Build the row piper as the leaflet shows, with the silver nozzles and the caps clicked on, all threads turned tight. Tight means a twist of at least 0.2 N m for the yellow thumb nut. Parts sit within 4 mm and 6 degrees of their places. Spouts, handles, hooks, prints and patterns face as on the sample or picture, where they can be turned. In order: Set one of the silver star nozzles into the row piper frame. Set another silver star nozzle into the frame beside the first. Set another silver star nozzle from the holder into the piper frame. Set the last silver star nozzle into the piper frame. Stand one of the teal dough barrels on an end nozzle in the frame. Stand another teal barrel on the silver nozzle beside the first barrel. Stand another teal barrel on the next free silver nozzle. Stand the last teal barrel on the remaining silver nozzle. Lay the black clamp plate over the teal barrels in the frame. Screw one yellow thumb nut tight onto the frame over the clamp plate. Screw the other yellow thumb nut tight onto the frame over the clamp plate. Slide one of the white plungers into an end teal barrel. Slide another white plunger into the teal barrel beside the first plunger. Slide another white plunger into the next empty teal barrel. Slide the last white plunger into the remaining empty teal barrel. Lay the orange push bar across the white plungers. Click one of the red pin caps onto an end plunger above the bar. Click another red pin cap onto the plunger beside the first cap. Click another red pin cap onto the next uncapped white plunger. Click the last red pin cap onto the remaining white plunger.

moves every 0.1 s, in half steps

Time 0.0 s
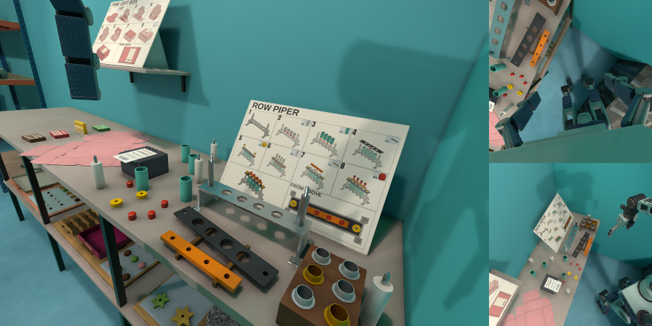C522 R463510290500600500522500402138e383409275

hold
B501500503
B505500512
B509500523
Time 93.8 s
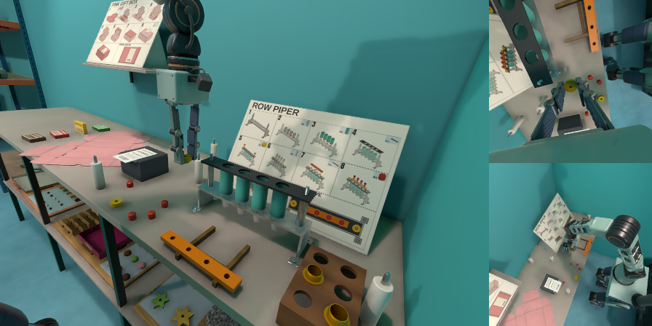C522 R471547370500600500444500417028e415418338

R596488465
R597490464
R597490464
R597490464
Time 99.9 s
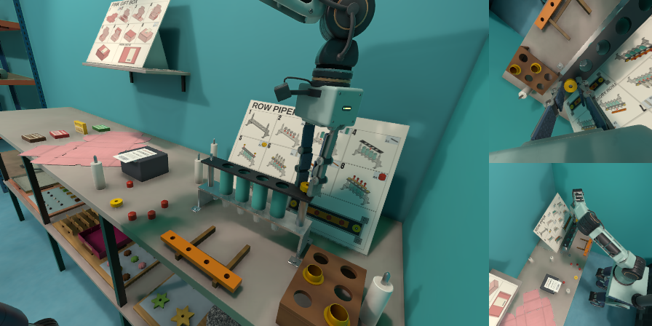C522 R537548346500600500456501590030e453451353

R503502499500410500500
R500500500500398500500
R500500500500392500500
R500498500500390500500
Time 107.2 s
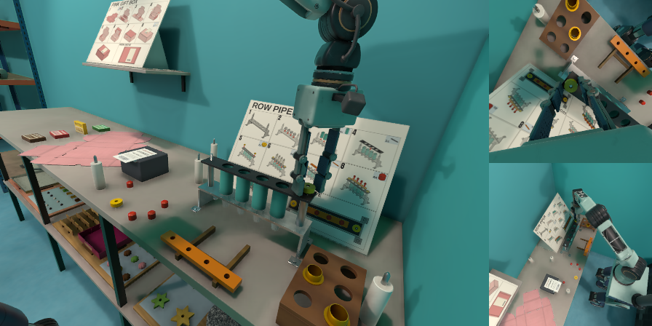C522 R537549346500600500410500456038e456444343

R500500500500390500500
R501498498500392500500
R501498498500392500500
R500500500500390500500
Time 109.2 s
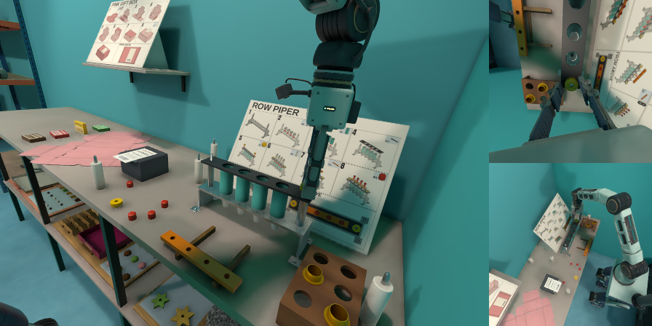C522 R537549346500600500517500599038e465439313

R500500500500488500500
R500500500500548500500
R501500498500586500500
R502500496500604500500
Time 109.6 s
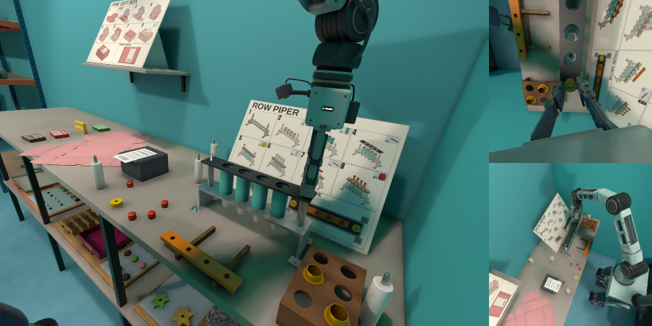C522 R537549347500600500537500593028e465439314

R502500496498612499500
R502500496498612499500
R502500496500612500500
R502500496500612500500
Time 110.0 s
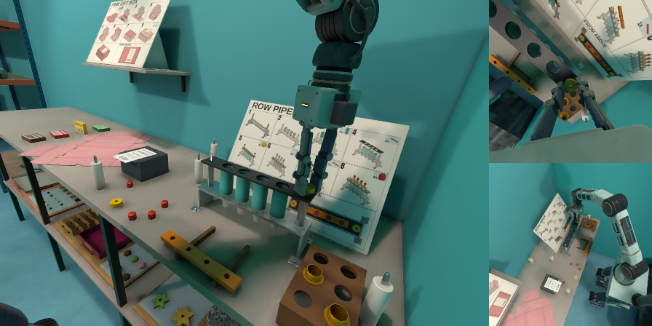C522 R537549347500600500594500535027e463438320

R502500496500612500500
R502500496500612500500
R502500496500610500500
R502498496500610500500
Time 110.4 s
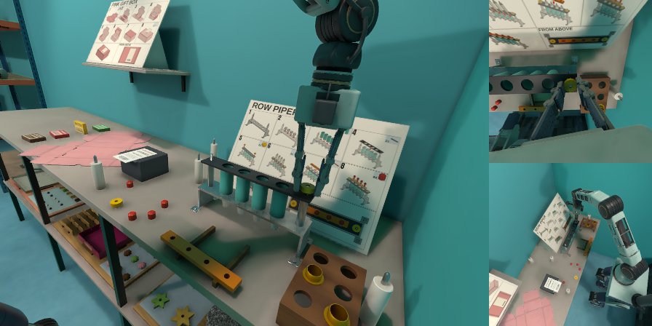C522 R537549346500600500590500456027e461439326

R502498496500612500500
R501498498500612500500
R501498498500610500500
R501498498500612500500
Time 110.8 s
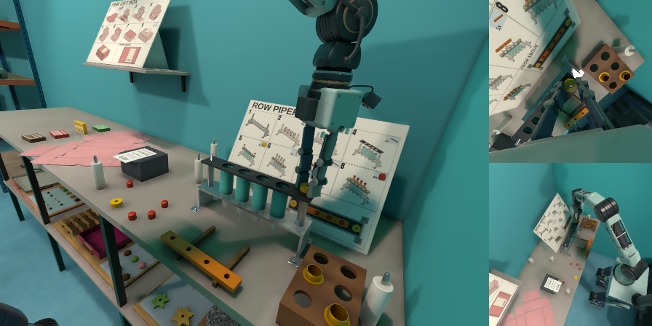C522 R537549346500600500527500404027e459440332

R501498498500610500500e489510533
R501498498500608500500
R501498498501608498500
R501498498501610498500
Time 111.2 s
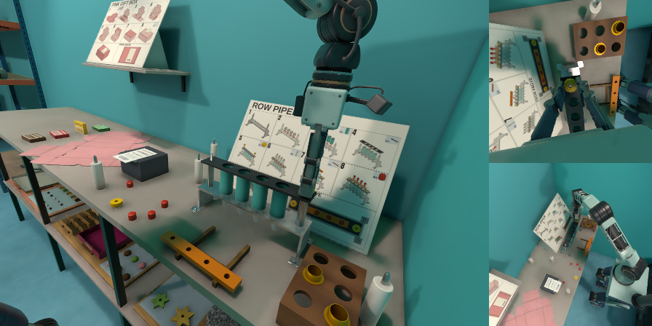C522 R537549346500600500448500415027e457442339

R501498498500610500500
R501498498501610498500
R501498498501608498500
R501498498501606498500
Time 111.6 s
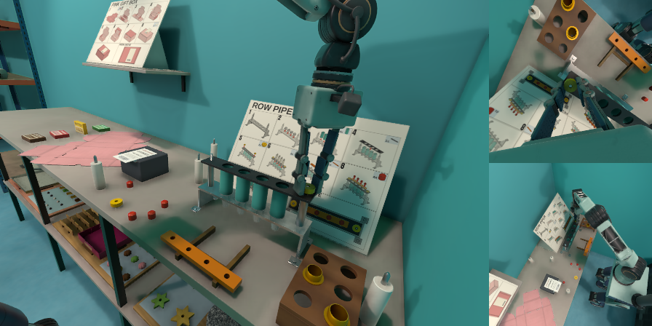C522 R537549346500600500402499481027e456445344

R501498498501608498500e490518531
R501498498500610500500
R501498498500608500500
R501498498500606500500
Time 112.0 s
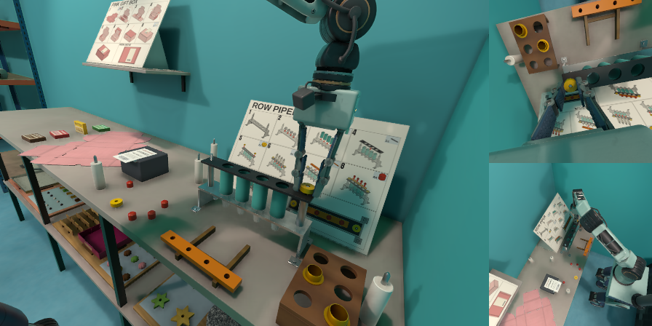C522 R537549346500600500419500558027e454449350

R501498498500596500500
R500498500500576500500
R500498500500546500500
R500498500500516500500
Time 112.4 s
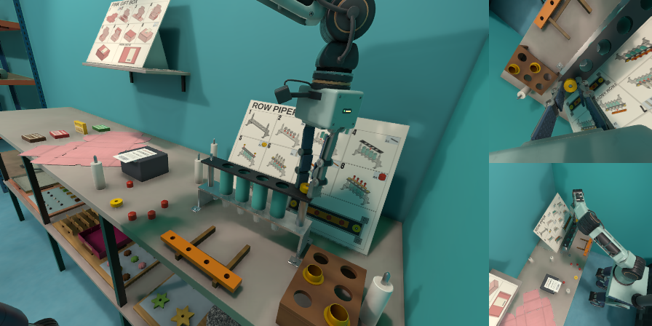C522 R537549346500600500463500593027e453452354

hold
hold
R501498498500468500511
R501498498500434500500
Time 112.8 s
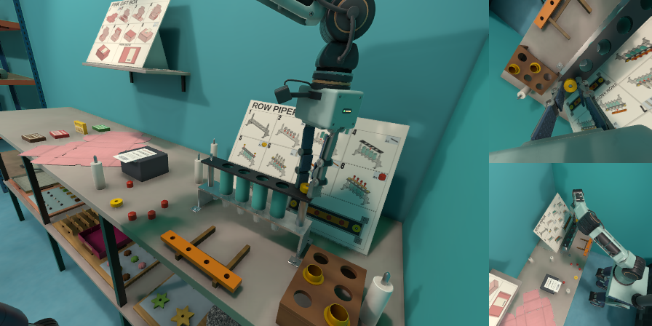C522 R537549346500600500455500589027e453452353

R501498498500410500500
R501498498500396500500
R501498498501394498500e503482481
R500498500500390500500
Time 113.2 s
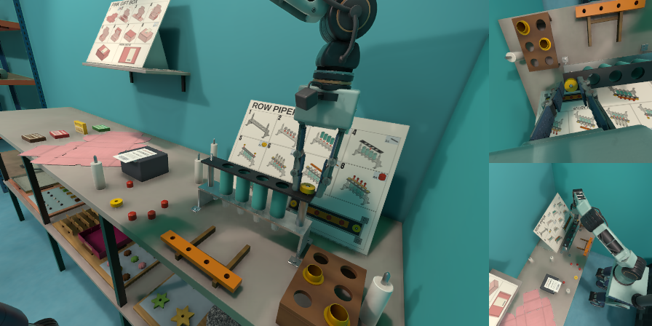C522 R537549346500600500407500536039e454448348

R499502502498390499500
R500502500498392499500
R499500497500392500500
R500500500500392500500
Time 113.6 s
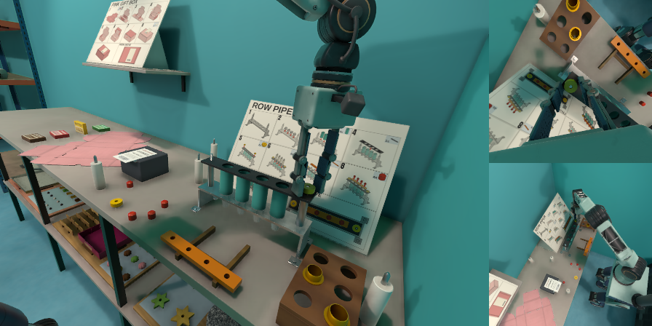C522 R537549346500600500410500456038e456444343

R500500500500392500500
R499500502500392500500
R500498500500392500500
R500500500498392499500
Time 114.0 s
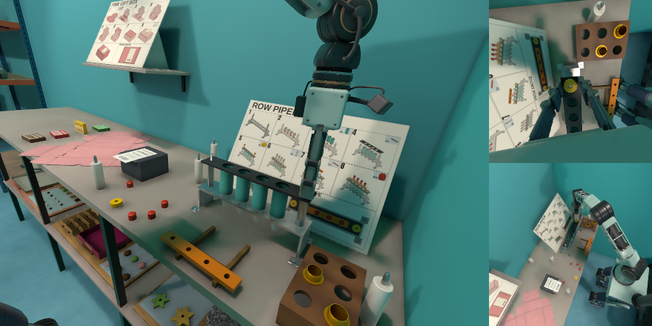C522 R537549346500600500472500404038e457441336

R500500500498392499500
R500500500499392502500
R501500498499390502500
R500500500500390500500
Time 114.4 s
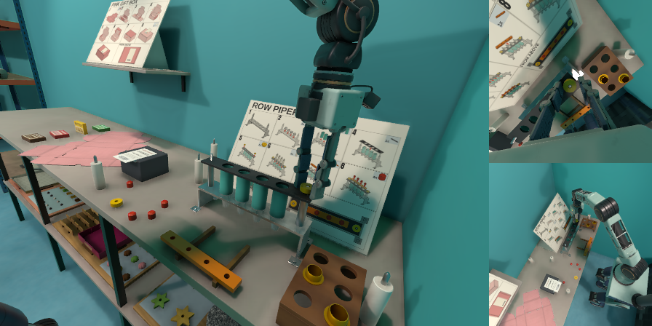C522 R537549346500600500551500414038e460440330

R498500499500392500500
R500500500500392500500
R500500500500392500500
R500500500500392500500
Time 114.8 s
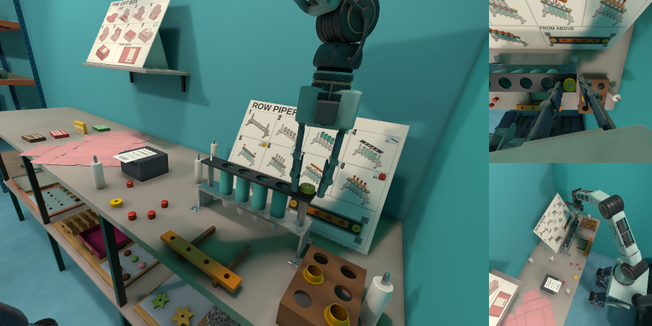C522 R537549346500600500598500479038e462438324

R500500500500392500500
R500500500498390499500
R498500499498392499500e506502481
R498500499500392500500
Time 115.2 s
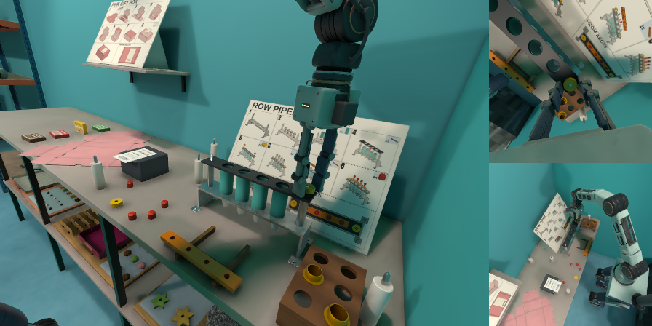C522 R537549346500600500587500549038e463438318

R500500500500390500500
R501500498500394500500
R500502500499406502500
R500502500500428500479
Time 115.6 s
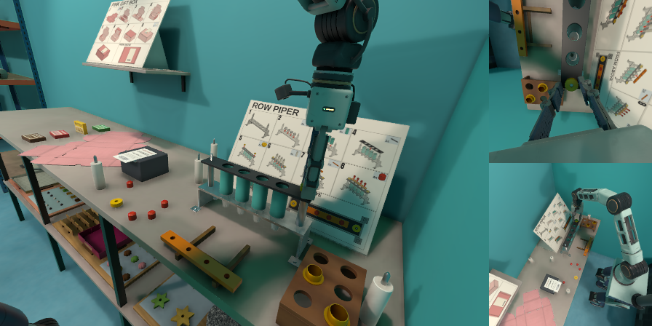C522 R537549346500600500517500598038e465439312

R502500501500488500500
R500498500500548500500
R501500498500586500500
R500500496500604500500
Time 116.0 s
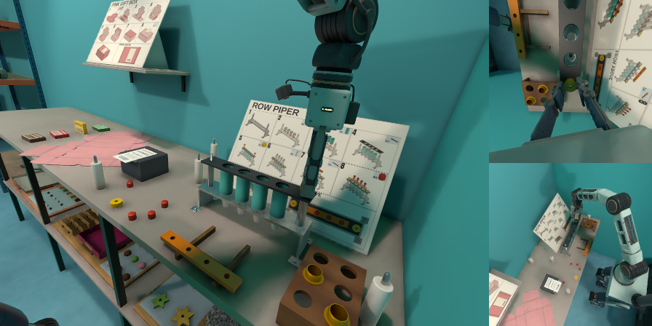C522 R537549347500600500538500593028e465439314

R502500496500610500500
R502500496500610500500
R502500496500610500500
R501500498500612500500
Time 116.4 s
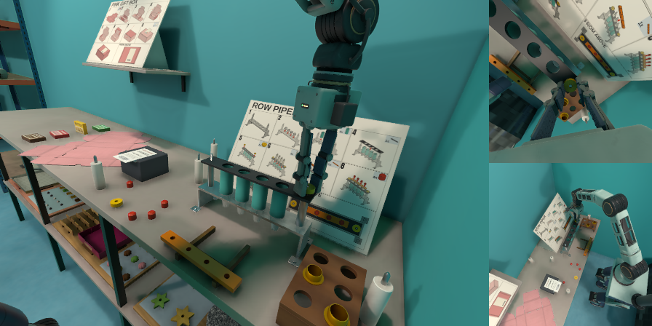C522 R537549346500600500593500536027e463439320

R501500498500612500500
R501500498500610500500
R501500498500610500500
R501498498500610500500
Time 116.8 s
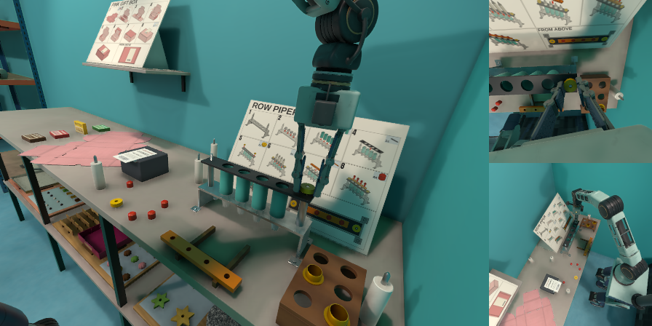C522 R537549346500600500589500454027e461439326

R501498498500608500500e488504535
R501498498500608500500
R501498498500610500500
R501498498500608500500
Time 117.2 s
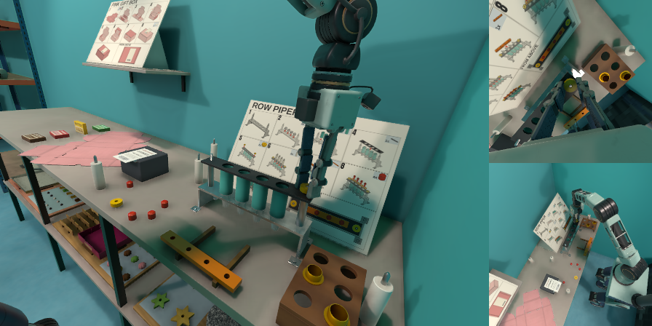C522 R537549346500600500527500404027e459440333

R501498498500608500500
R501498498501608498500
R501498498501610498500
R501498498503610499500
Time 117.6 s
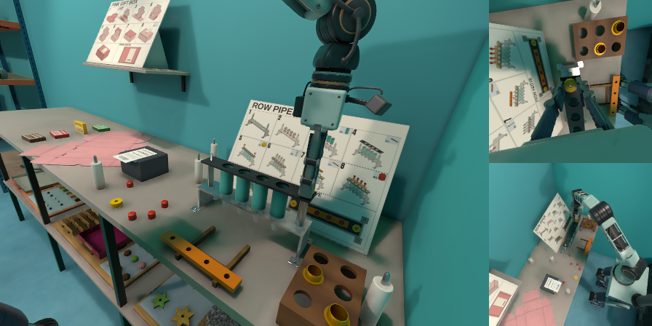C522 R537549346500600499448499415027e457442339

R501498498503608499500
R501498498501610498500
R501498498501610498500
R501498498501608498500e492518532
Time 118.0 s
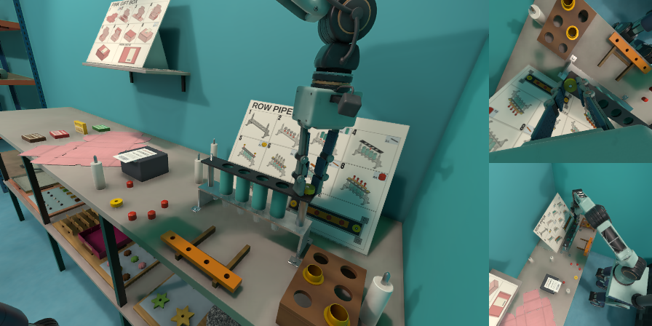C522 R537549346500600500402500480027e456445344

R501498498500608500500
R501498498500610500500
R501498498500608500500
R501498498500606500500
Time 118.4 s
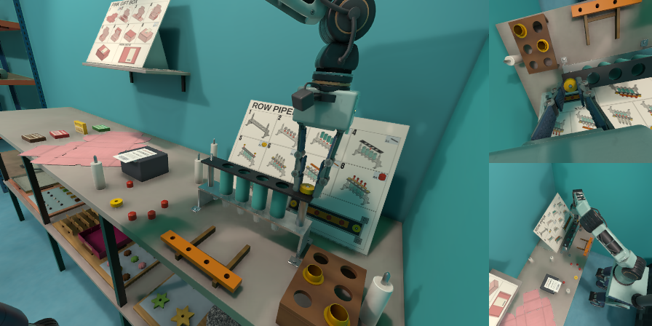C522 R537549346500600500419500559027e454449350

R501498498500594500500
R501498498500578500500
R501498498500546500500
hold
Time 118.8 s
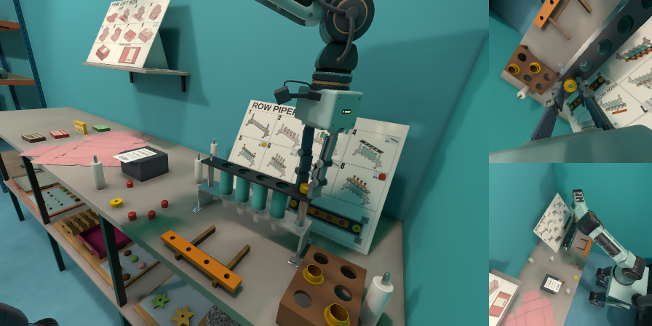C522 R537549346500600500463500593027e453452354

R500498500500502500500
hold
hold
R501498498500468500511
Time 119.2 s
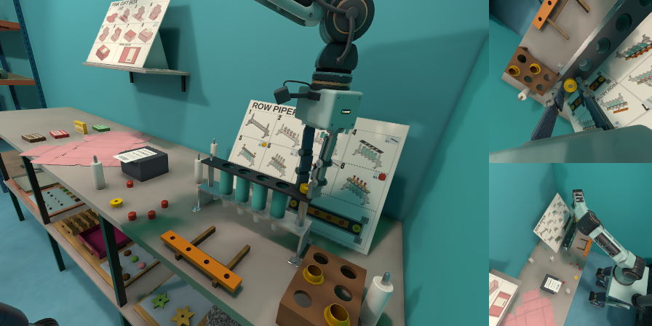C522 R537549346500600500464500593027e453452354

R501498498500432500500
R501498498500410500500
R499500502500398500500e502484483
R499502502500392500500
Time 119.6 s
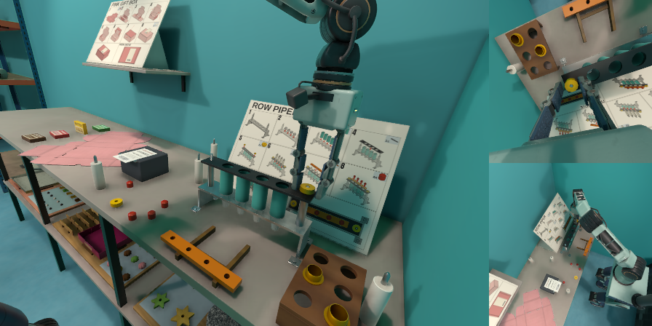C522 R537549346500600500416500555038e454449350

R498500499498390499500
R501498498498392499500
R500500500500390500500
R500502500500392500500
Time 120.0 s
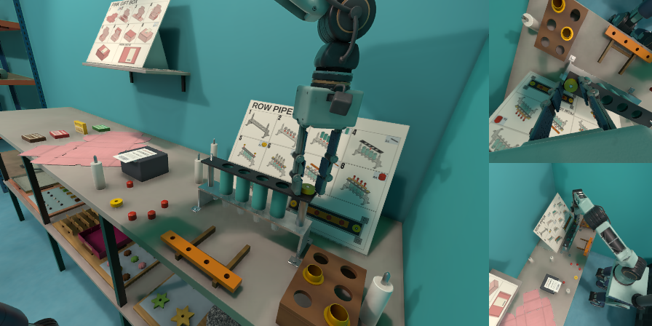C522 R537549346500600500403500475038e455445344

R498500499500392500500
R500498500500392500500
R500500500500392500500
R500500500500392500500
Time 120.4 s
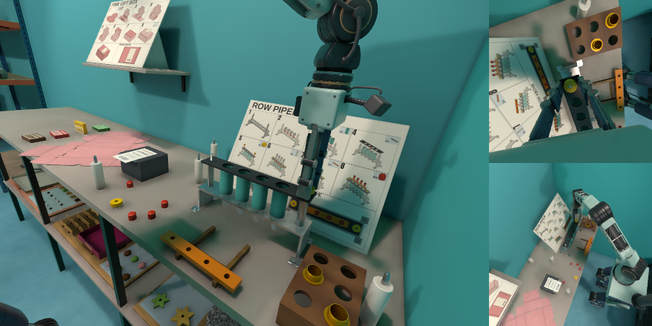C522 R537549346500600500453500412038e457442338

R500500500498392499500
R500500500498392499500
R500500500500392500500
R501500498500392500500e508496477
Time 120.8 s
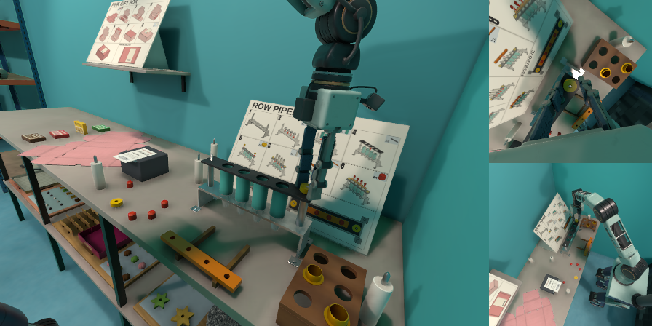C522 R537549346500600500533500406038e459440331

R500500500500394500500
R499500502499392502500
R501500498498390499500
R501500498500390500500
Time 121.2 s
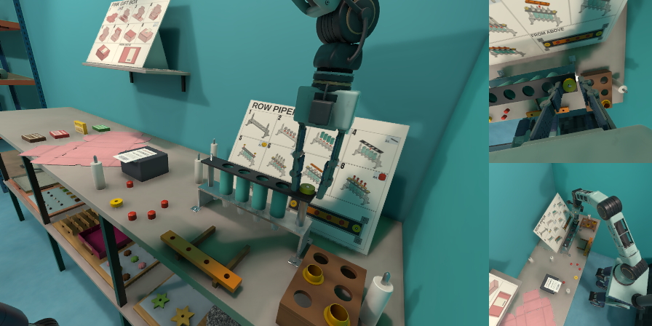C522 R537549346500600500592500460038e461439326

R498500499500394500500
R500500500500394500500
R500500500500390500500
R500500500498390499500
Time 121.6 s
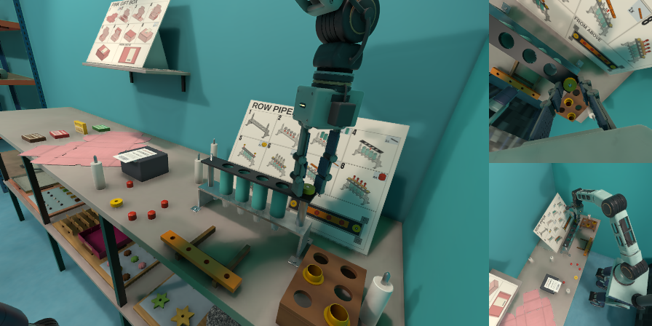C522 R537549346500600500592500540038e463439320

R500502500498392499500
R500500500500392500500
R500500500499394502500
R500500500500404500500
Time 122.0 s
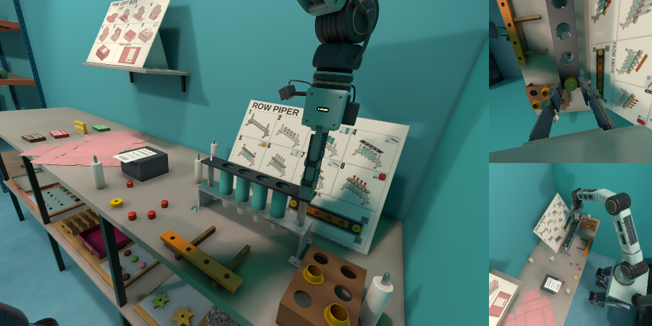C522 R537549346500600500543500590038e465439314

R500500500500428500479
R498500499500486500500
R500500500500548500500
R500500496500586500500
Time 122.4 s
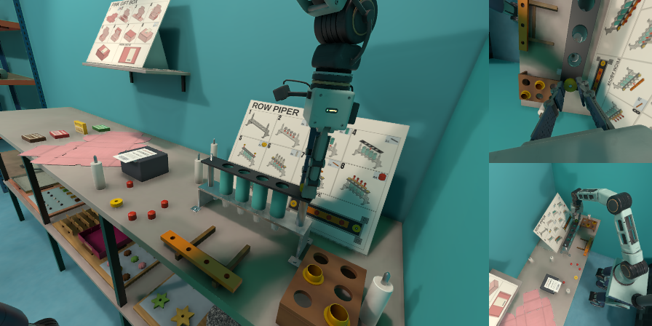C522 R537549347500600500520500598028e465439313

R500500496500604500500
R502500496500612500500
R502500496500612500500
R502500496500614500500
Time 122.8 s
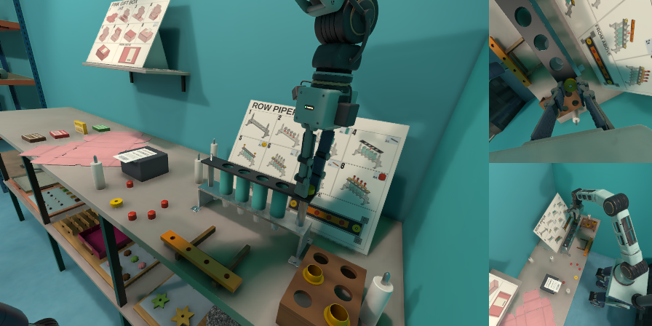C522 R537549347500600500584500554027e464439318

R502500496500612500500
R502500496500612500500
R501500498500610500500e488502535
R501500498500612500500
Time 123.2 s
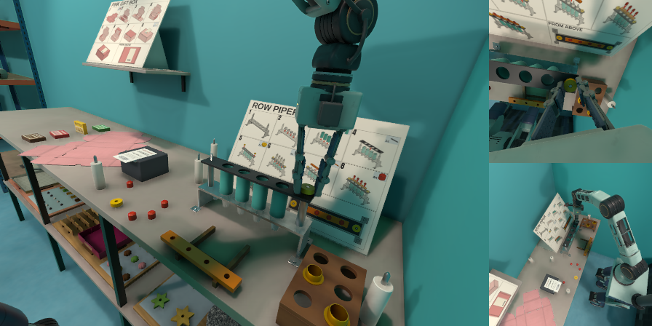C522 R537549346500600500597500475027e461439325

R501500498500612500500
R502500496500610500500
R502500496500608500500
R501500498502610501500
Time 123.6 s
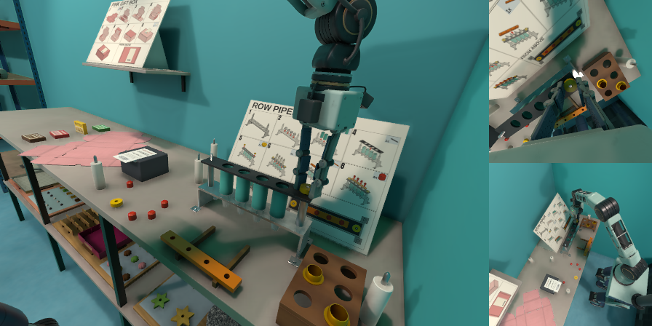C522 R537550346500600500546500411027e459440331

R501500498502608501500
R501500498500610500500
R501500498500610500500
R501500498500608500500
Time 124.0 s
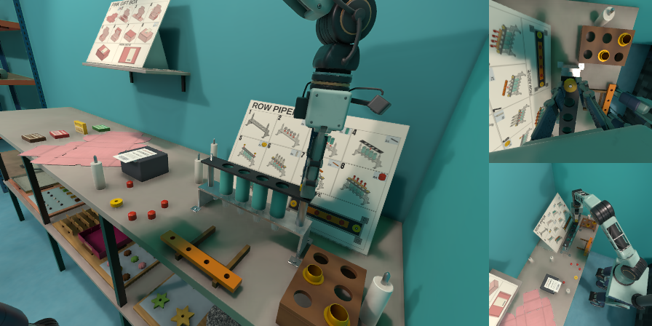C522 R537550346500600500466500406027e457442337

R501500498501608498500
R501500498501608498500e492514532
R501500498501610498500
R501500498501610498500
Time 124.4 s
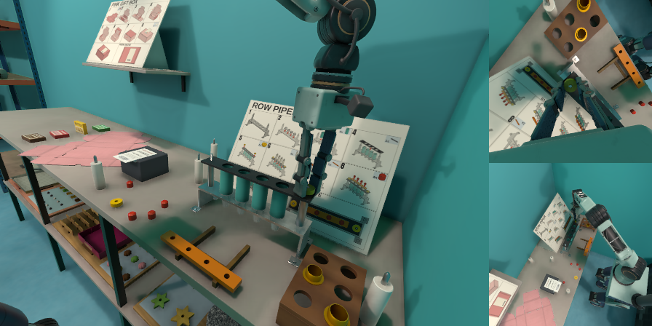C522 R537550346500600500408500460027e456445343

R501500498501610498500
R501498498501608498500
R501498498500606500500
R501498498500608500500
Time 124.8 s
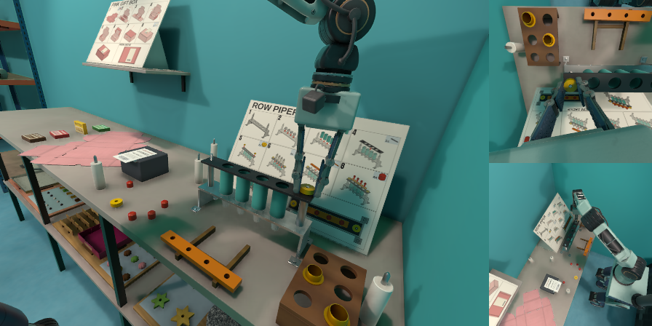C522 R537550346500600500408500540027e454448349

R501498498500608500500
R501498498500596500500e493520526
R501498498500576500500
R501498498500546500500
